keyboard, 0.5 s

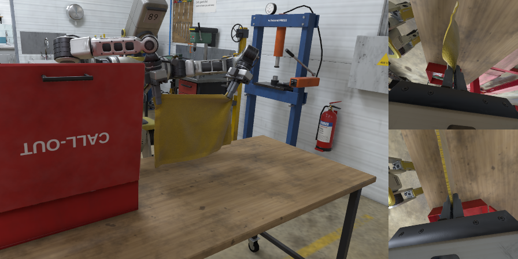R -125 241 1167, 14 98 11, 57 0 -82, 3. L 165 241 1371, -41 87 -29, 57 0 -82, 5. Base. Camera 573, 1 28 96, 100 -5 0

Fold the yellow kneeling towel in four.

R> d45 f2 s64 x3 L> d45 f3 s65 x5
